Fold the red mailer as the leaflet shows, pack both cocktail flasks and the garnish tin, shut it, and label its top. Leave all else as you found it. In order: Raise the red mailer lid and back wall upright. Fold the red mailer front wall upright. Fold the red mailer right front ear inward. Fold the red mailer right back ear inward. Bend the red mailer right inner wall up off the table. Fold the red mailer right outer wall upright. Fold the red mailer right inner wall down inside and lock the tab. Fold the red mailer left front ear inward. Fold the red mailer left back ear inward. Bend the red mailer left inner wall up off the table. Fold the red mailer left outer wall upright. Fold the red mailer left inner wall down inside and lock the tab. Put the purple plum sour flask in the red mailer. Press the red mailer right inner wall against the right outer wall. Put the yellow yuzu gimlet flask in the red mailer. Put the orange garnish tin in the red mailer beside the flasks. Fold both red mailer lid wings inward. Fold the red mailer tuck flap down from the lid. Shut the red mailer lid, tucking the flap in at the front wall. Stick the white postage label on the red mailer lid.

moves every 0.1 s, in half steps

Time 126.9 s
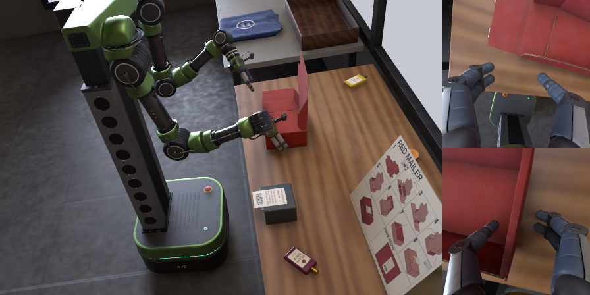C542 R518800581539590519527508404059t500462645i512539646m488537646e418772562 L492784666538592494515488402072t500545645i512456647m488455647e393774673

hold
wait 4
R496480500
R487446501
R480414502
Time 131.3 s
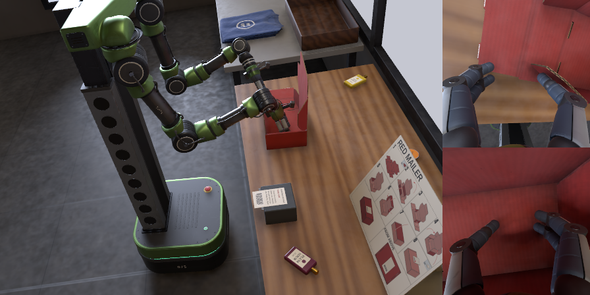C542 R528805603539592493496494400058t500462646i512538646m488537647e424771570 L508800667531594489512484402072t500545645i512456647m488455647e408774676

L555504440485504511500
L540504430485502511500
R497528499t500491501 L520502423488502512500t500501500
L500500421493502511500
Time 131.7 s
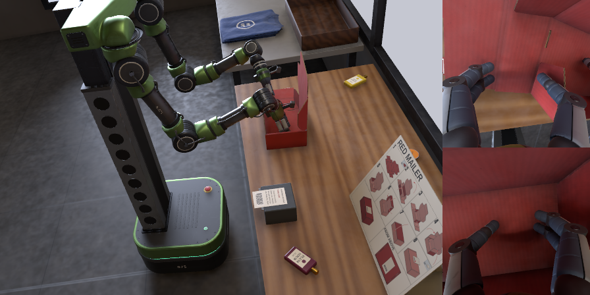C542 R529805603538592493495494400058t500462645i512538646m488537646e425771570 L516800655523595480511477403072t500545645i512456647m488455647e418773676

Rt500490501m500504501 L478498423498500513500
L467498431504498511500
L471498454505498509500t500502500
Rt500489502m500504502
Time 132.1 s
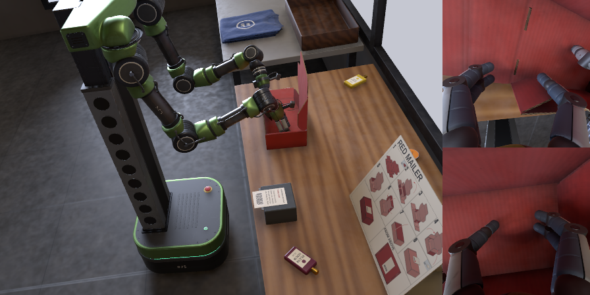C542 R529805603538592493496494400059t500462645i512538646m488537646e425771570 L511800643517597481514479403072t500545645i512456647m488455647e417773673

hold
Rm500505502 L500502500
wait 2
Rt500488501
Lt500499500
Rm500506501 L503502501
hold
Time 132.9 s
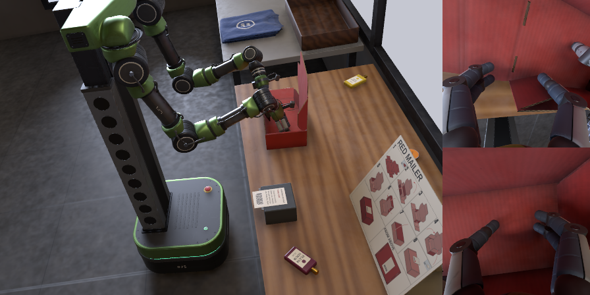C542 R529805603539592493496495400058t500462646i512538646m488537647e424771570 L511800642516597481514479403073t500546645i512456647m488455647e417773673

hold
Rt500487500
hold
Rm500507501
Rt500487501 L510494513499502498500
R497528499 L526480533496502493500
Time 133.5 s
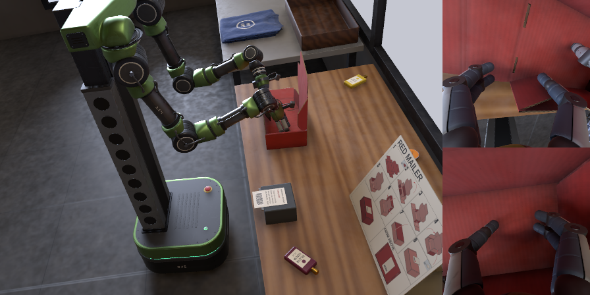C542 R529805602539592493495494400059t500461645i512538646m488537646e424771570 L511800643516597481514479403073t500546645i512456647m488455647e417773673

L533466560496502489500
Rm500508502 L525454587500500488500
L525452601505502488500
L535452603507506489500
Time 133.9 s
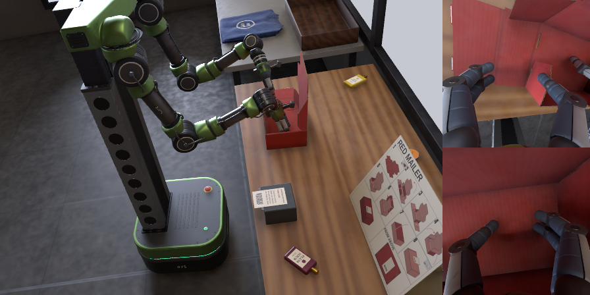C542 R529805602539592493495495400060t500461645i512538646m488537646e424771570 L517791659524595480510477403073t500546645i512456647m488455647e421772676

L558464591509516488500
Rm500509502 L586476572508526486500
L607486556508534486500
L616490548508536486500
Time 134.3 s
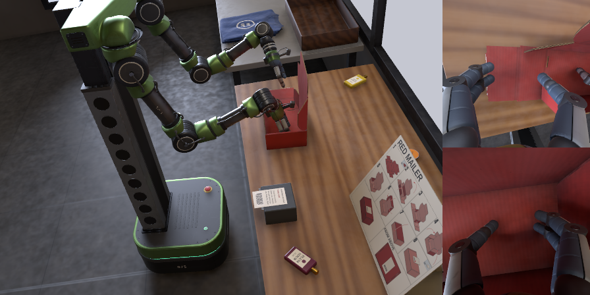C542 R529805603538592493495494400060t500461646i512538646m488537647e424771570 L532787672529594480492482402073t500546645i512456647m488455647e436767682

L617494545508538486500
L615496542508538486500
Rm500509501 L606514531506534490500
L589542510503528498500
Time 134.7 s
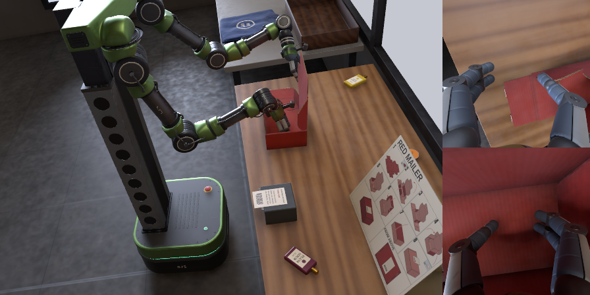C542 R529805603538592493495494400060t500461646i512538646m488537647e424771570 L552788678531592477469487406073t500546645i512456647m488455647e456754688

Rm500510501 L564562486502520503500
L539562463501512506500
L516546449500504504500
L502526441499498503500
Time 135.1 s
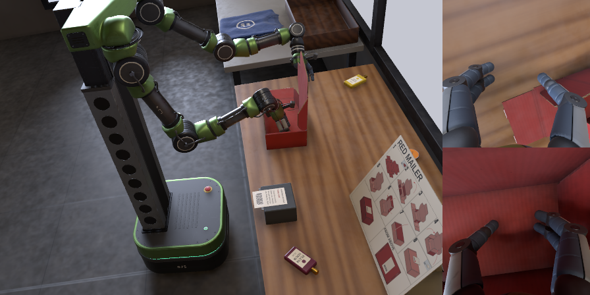C542 R529805603538592493495495400060t500461646i512538646m488537646e424771570 L559797672526593475463486408073t500546645i512456647m488455647e467745687

L497510451498496501500
Rt500489500 L496504470
Rt500489501 L483502491499496498500
L458502504499492494500
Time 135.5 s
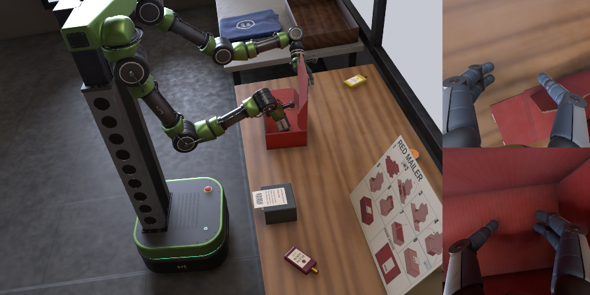C542 R529805603538592493495495400060t500461645i512538646m488537646e424771570 L557798667527593475465485407073t500546645i512456647m488455647e465748684

L435500508498490489500
Rm500510502 L422498506499488487500
L422498497502486483500
L424498482504484479500
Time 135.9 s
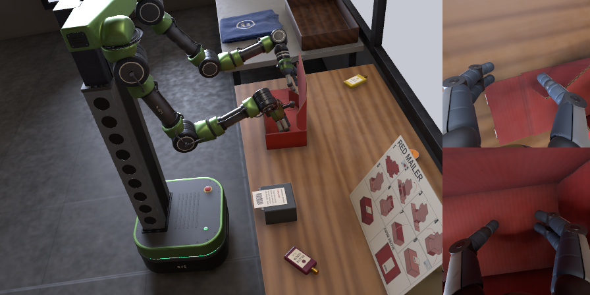C542 R529805603538592493495495400060t500461646i512538646m488538647e424771570 L544798668537590478472488405072t500545646i512456647m488455647e447761683

L430500467505482474500
L438500453506480471500
L447500445505478469500
L457502439502476468500
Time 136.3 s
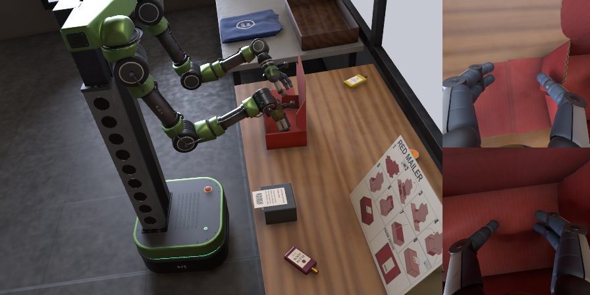C542 R529805603538592493495494400060t500461646i512538646m488537647e425771570 L534797661553584486481495402072t500545646i512456647m488455647e425771677

L472504436501480469500t500501500
L489506430500486472500
L510506429500494479500
L529508430500498488500
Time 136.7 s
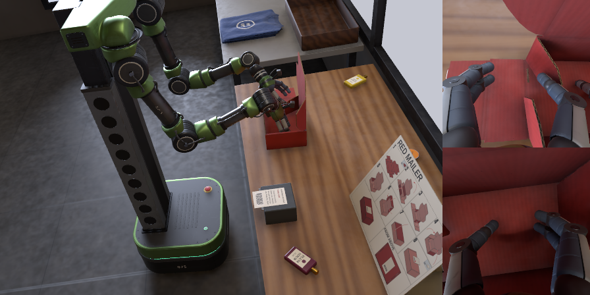C542 R529805603539592493495494400060t500461646i512538646m488537647e425771570 L532797649567573492491498400072t500545646i512456647m488455647e412774674

Rm500511501 L533508446
L523504468499500498500
Rt500489500
hold
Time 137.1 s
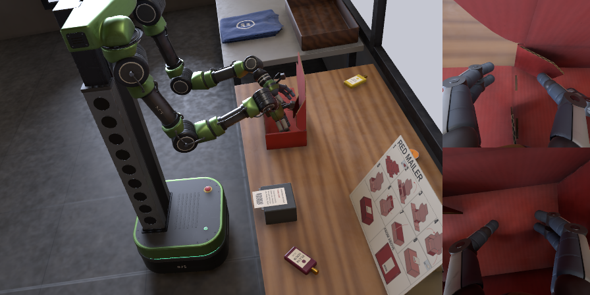C542 R529805603538592493495494400060t500461645i512538646m488537646e424771570 L536798642569572492491498400072t500545646i512456647m488455647e415773672

Lt500502500
hold
L495490507
L483470522
L469444534501500502500
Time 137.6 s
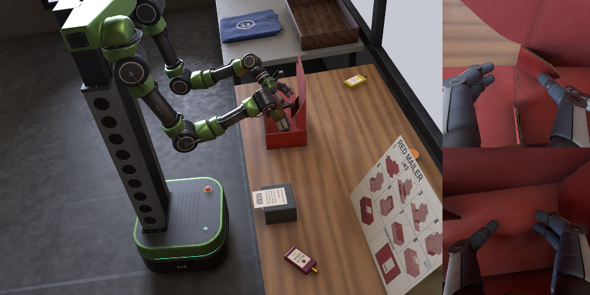C542 R529805603538592493495494400060t500461645i512538646m488537646e425771570 L534795645569572492491498400073t500546646i512456647m488455647e414773673

L461424544500500504500
Rt500490501m500512501 L461418548496498509500
L468424556488492514500t500499500
L478442557479488519500
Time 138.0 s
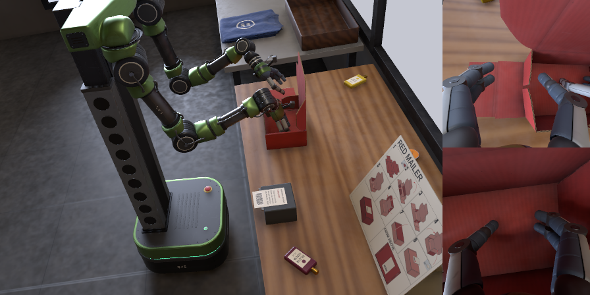C542 R529805603538592493495494400060t500461645i512538646m488538646e425771570 L527781654565575490494493400073t500546646i512456647m488455647e412774674

L489464553473484521500
L499482549469482523500
L504494546468480521500
L506500543468480521500
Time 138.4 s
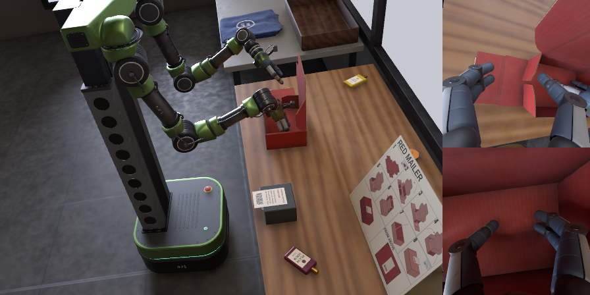C542 R529805603538592493495494400060t500461645i512538646m488538646e425771570 L526777662556581482507474404073t500546646i512456647m488455647e416773676

L506502543467480519500
L508502542467480519500
L506504543467480519500
L506504543467480519500
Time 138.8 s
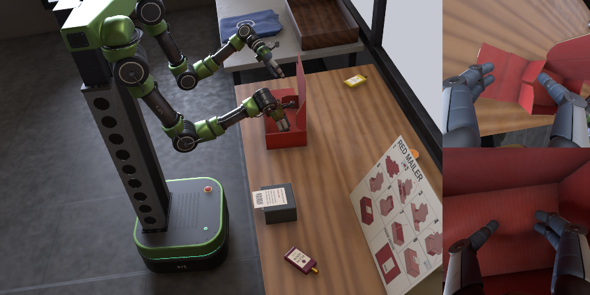C542 R529805603538592493495494400060t500461645i512538646m488538646e425771570 L527778670549582471523456413073t500546646i512456647m488455647e419772679

Rt500489502m500511502 L506504543467480519500
L506504543467480519500
L506506543468480521500
Rt500489501 L506516545468482521500
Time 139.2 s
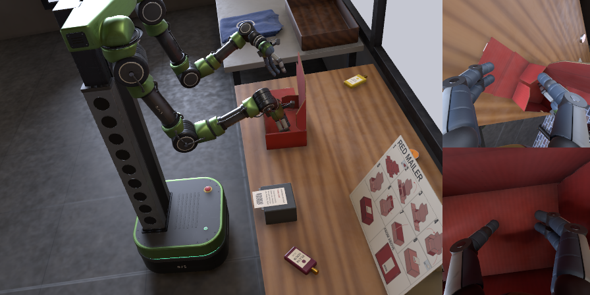C542 R529805603539592493495495400060t500462646i512538646m488539647e424771570 L527779678543581460539443427073t500546646i512456647m488455647e421772682

L507530547469482518500
Rm500509501 L505550544474484515500
Rt500489500 L503570533484490509500
L500568521
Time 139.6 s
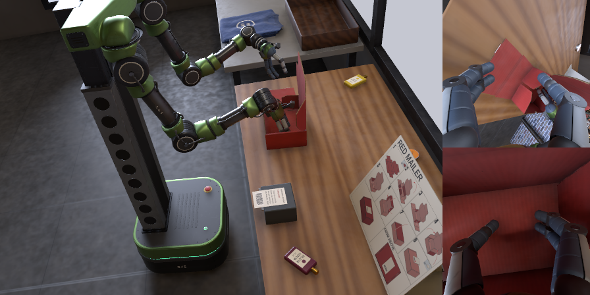C542 R529805603539592493495495400060t500461646i512538646m488539647e424771570 L528788685540578452549437440073t500546646i512456647m488455647e422771685

L501548509
L502524503
L502508499
Rm500508500
